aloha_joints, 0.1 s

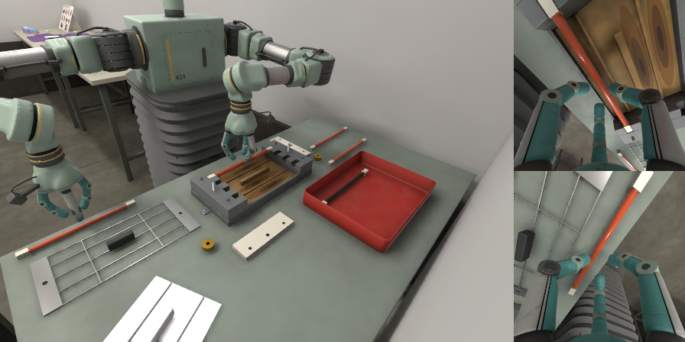R joints 98 89 -109 122 -125 96 -1, 325 -453 54, 0 0 -100, -99 -11 0, 32, tips 0 -24 147, 21 12 147, -21 12 146. L joints 84 16 -90 117 -132 111 71, 379 6 78, 0 0 -100, 99 10 0, 33, tips 0 25 147, 22 -13 147, -21 -12 147. Torso joints 343. Base. Camera 963 -407 525, -63 52 -58, 62 79 3
[1.473, 0.274, -1.566, 2.037, -2.303, 1.944, 1.233, 0.24, 0.000, 0.025, 0.147, 0.022, -0.013, 0.147, -0.021, -0.012, 0.147, 1.705, 1.547, -1.902, 2.136, -2.183, 1.675, -0.019, 0.23, 0.000, -0.024, 0.147, 0.021, 0.012, 0.147, -0.021, 0.012, 0.146, 0.343, 0.000, 0.000, 0.000]

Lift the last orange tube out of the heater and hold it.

[1.442, 0.283, -1.585, 2.034, -2.324, 1.917, 1.228, 0.24, 0.000, 0.025, 0.147, 0.022, -0.013, 0.147, -0.021, -0.012, 0.146, 1.705, 1.547, -1.902, 2.136, -2.183, 1.675, -0.019, 0.23, 0.000, -0.025, 0.147, 0.021, 0.012, 0.147, -0.021, 0.012, 0.146, 0.343, 0.000, 0.000, 0.000]
